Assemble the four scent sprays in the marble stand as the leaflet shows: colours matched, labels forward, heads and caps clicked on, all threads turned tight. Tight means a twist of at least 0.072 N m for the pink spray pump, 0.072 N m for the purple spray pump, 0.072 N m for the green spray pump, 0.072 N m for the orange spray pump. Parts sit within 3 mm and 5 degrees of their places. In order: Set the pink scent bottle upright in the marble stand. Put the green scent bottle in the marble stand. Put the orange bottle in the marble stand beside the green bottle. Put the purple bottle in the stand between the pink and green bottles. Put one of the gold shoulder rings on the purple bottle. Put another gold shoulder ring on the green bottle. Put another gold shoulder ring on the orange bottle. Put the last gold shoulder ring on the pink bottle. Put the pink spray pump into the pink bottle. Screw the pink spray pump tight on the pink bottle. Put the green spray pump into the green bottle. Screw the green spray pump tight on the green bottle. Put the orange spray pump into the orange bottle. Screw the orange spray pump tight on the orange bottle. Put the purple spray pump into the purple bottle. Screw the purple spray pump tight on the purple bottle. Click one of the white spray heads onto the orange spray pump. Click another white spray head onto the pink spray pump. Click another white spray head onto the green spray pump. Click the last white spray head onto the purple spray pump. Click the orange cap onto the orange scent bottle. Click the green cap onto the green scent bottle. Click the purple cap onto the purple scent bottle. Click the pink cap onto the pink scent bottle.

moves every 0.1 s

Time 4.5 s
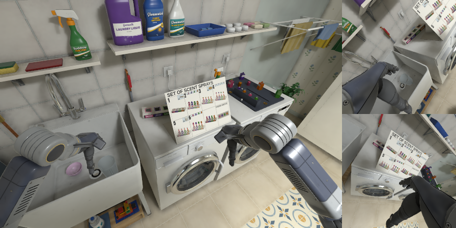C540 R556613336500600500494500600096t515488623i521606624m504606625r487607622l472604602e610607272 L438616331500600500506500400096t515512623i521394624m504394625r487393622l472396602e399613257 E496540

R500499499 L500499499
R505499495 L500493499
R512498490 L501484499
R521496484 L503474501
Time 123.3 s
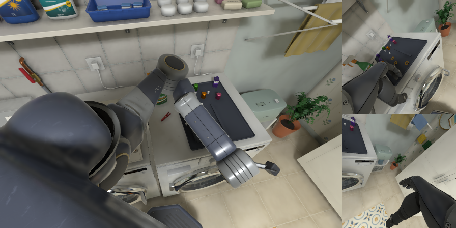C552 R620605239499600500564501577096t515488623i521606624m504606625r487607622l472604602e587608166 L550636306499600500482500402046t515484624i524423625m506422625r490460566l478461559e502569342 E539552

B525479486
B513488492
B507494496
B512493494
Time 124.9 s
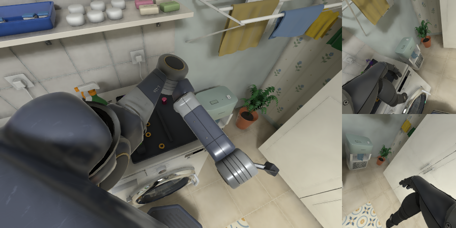C551 R621603239501600500564499577096t515488623i521606624m504606625r487607622l472604602e592609168 L551635307501600501482501402046t515484624i524423625m506422625r490460566l478461559e507569344 E539552

B541479481
B547476478
B548476477
B545477478
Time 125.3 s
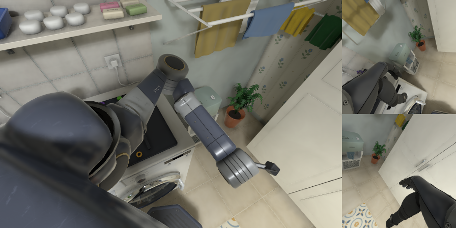C552 R620605239499600500564501577096t515488623i521606624m504606625r487607622l472604602e588608166 L550636306499600500482500402046t515484624i524423625m506422625r490460566l478461559e503569342 E539552

B538481482
B528486487
B515492492
hold
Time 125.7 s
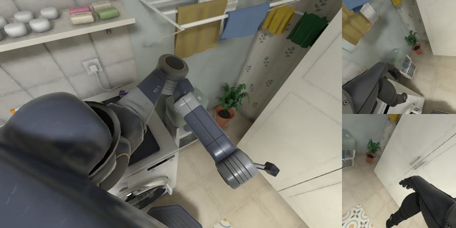C552 R619605238500600500564500577096t515488623i521606624m504606625r487607622l472604602e587608166 L549636306499600500482500402046t515484624i524423625m506422625r490460566l478461559e502569342 E539552

hold
hold
hold
hold
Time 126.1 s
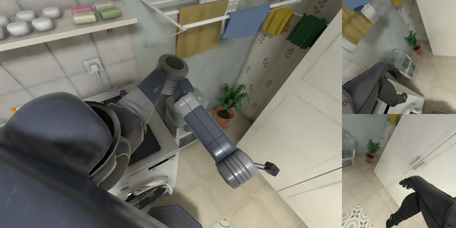C552 R620604239500600500564500577096t515488623i521606624m504606625r487607622l472604602e590609167 L550635306500600500482500402046t515484624i524423625m506422625r490460566l478461559e505569343 E539552

hold
hold
hold
hold
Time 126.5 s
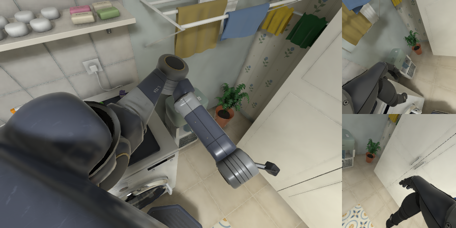C552 R620604239500600500564500577096t515488623i521606624m504606625r487607622l472604602e589608166 L550635306500600500482500402046t515484624i524423625m506422625r490460566l478461559e504569343 E539552

hold
L492501505500497500500e496493503
L484503511500493500500e491488506
L475505517500490500500e482491509
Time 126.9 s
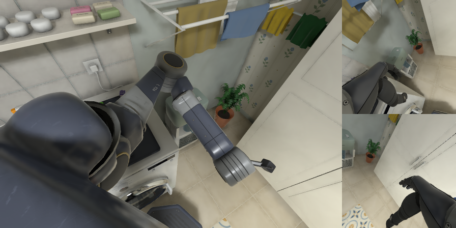C552 R620604239500600500564500577096t515488623i521606624m504606625r487607622l472604602e589609167 L547636309500600500487500401046t515484624i524423625m506422625r490460566l478461559e502567344 E539552

L468505521500487500500e473498511
L462506526500484500500e464501512
L459506529500482500500e458501511
L458506531500482500500e453499509
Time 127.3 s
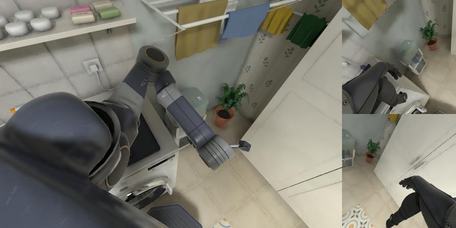C552 R620604239500600500564500577096t515488623i521606624m504606625r487607622l472604602e589608166 L532639320500600500510500400046t515484624i524423625m506422625r490460566l478461559e487566349 E539552

L457506531500482500500e452495506
L457505531500482500500e451492503
L458503532501482500500e452492499
L458502532501482500500e450494495
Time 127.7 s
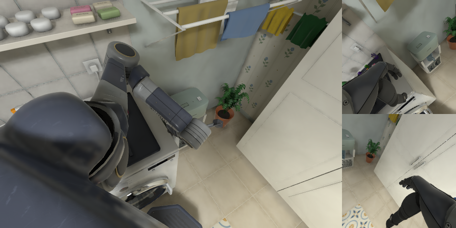C552 R620604239500600500564500577096t515488623i521606624m504606625r487607622l472604602e589609166 L514641334500600500536500407046t515484624i524423625m506422625r490460566l478461559e465563350 E539552

L458502533500482501500e449497491
L459502534500482501500e453494489
L459501534500482500500e459492486
L459499534500482500500e463490485
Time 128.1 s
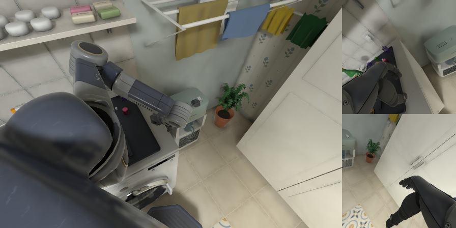C552 R620604239500600500564500577096t515488623i521606624m504606625r487607622l472604602e590608166 L496642349500600500560500420046t515484624i524423625m506422625r490460566l478461559e444560346 E539552

L460497535501482500500e468490485
L460496535501482500500e473491485
L461496536500482500500e479492487
L461495536500482500500e482494488
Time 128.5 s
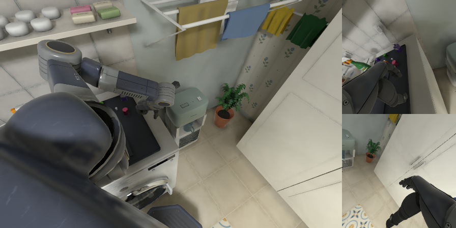C552 R620604239500600500564500577096t515488623i521606624m504606625r487607622l472604602e590608166 L479641365500600500580500440046t515484624i524423625m506422625r490460566l478461559e432556339 E539552

L462493537501483500500e486495490
L463492537501483500500e492495494
L463491537500483501500
L463491537500483501500
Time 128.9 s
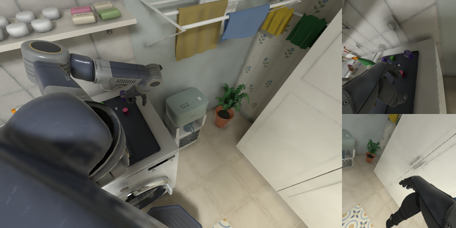C552 R620605239500600500564500577096t515488623i521606624m504606625r487607622l472604602e589609166 L463638382500600500593500463046t515484624i524423625m506422625r490460566l478461559e427555336 E539552

L464493537501483500500
L464494538501483500500e507503505
L464496537500483500500e513503509
L466499535501484500500
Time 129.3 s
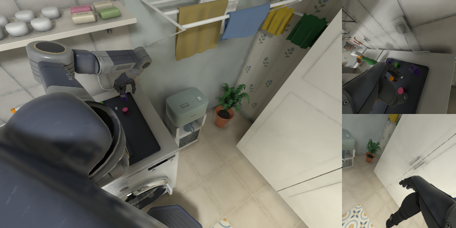C552 R620604239500600500564500577096t515488623i521606624m504606625r487607622l472604602e590608166 L447635399500600499599500488046t515484624i524423625m506422625r490460566l478461559e430556338 E539552

L469503532501486501500
L476509525501489501500
L483513517501492500500
L490512508
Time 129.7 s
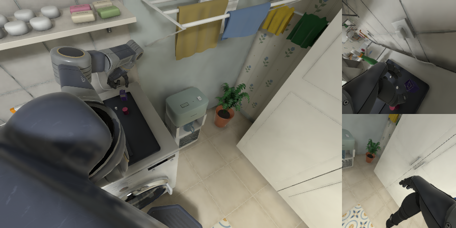C552 R620603239500600500564500577096t515488623i521606624m504606625r487607622l472604602e590608166 L436639411500600500600500506046t515484624i524423625m506422625r490460566l478461559e438563342 E539552

L496508502501499501500
L499504499
hold
L500499499500500500500
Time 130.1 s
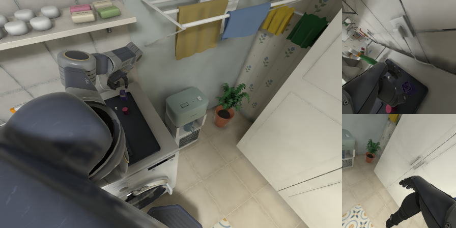C552 R620603239500600500564500577096t515488623i521606624m504606625r487607622l472604602e590608166 L435641412500600500600500507046t515484624i524423625m506422625r490460566l478461559e439565343 E539552

hold
hold
hold
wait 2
L501499498
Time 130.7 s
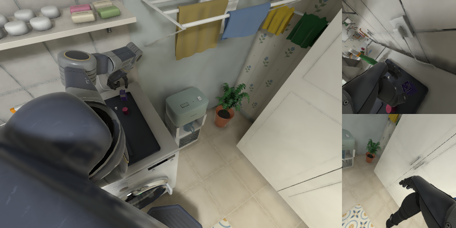C552 R620603239500600500564500577096t515488623i521606624m504606625r487607622l472604602e590608166 L435641412500600500600500507046t515484624i524423625m506422625r490460566l478461559e439565343 E539552

hold
hold
hold
Re494499501 L499503499500499500500
L500509498500497500500
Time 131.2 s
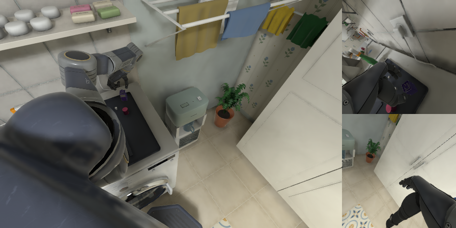C552 R620604239500600500564500577096t515488623i521606624m504606625r487607622l472604602e589609166 L435643412500600500600500508046t515484624i524423625m506422625r490460566l478461559e440566343 E539552

L500516498500497500500
L500519499500498500500
L500517499
L500514499
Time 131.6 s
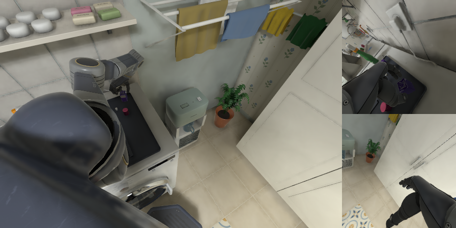C552 R620605239500600500564500577096t515488623i521606624m504606625r487607622l472604602e588609166 L435651411500600500599500511046t515484624i524423625m506422625r490460566l478461559e443571344 E539552

L500509499
L500505498
hold
L500500499
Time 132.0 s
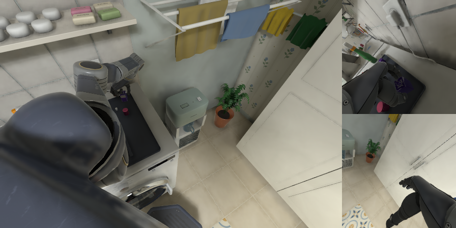C552 R620605239500600500564500577096t515488623i521606624m504606625r487607622l472604602e589609166 L435654411500600500599500511046t515484624i524423625m506422625r490460566l478461559e444573344 E539552

hold
hold
Lt500496500i500504500m500504500
Lt500495500i500505500m500505500
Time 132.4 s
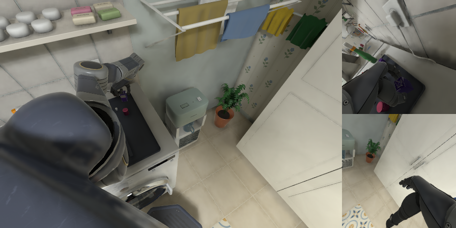C552 R620605239500600500564500577096t515488623i521606624m504606625r487607622l472604602e589609166 L435654411500600500599500511043t515482624i524425625m506424625r490460566l478461559e444573344 E539552

Lm500505500
Lt500496500i500505500m500505500
Lt500496500i500504500m500505500
Li500504500m500505500
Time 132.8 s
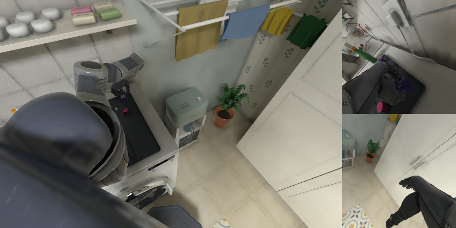C552 R620605239500600500564500577096t515488623i521606624m504606625r487607622l472604602e589609166 L435654411500600500599500511032t515477624i524431625m506431625r490460566l478461559e444573344 E539552

Lt500496500i500505500m500505500
Lt500496500i500505500m500501500
Lt500496499i500501499m500502499
Lt501486496i499505498m500507497r500499498l501500498
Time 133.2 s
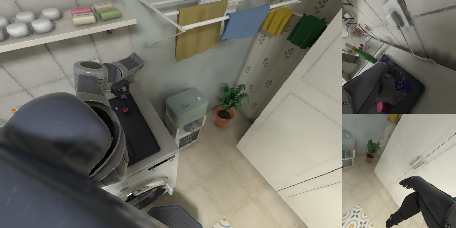C552 R620605239500600500564500577096t515488623i521606624m504606625r487607622l472604602e589609166 L435654411500600500599500511029t515476624i524432625m506432625r490460566l478461559e444573344 E539552

Lt502477493i499510497m500512495r500500497
Lt502476493i498512497m499512495l501500497
Lt502476493i498513497m499513495r500500497
Lr500500497l500500498
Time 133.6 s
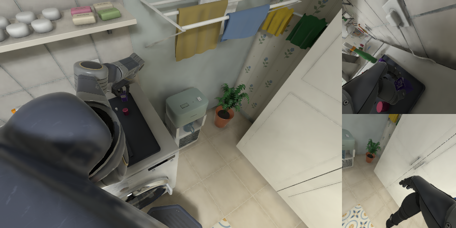C552 R620605239500600500564500577096t515488623i521606624m504606625r487607622l472604602e589609166 L436654411500600500599500511027t515475624i523433625m506433625r490460562l479460556e444573344 E539552

Lr500500497l500500498
L500495499r500500497l500499498
L500490498
L503483496500501500500r500499497l500499498
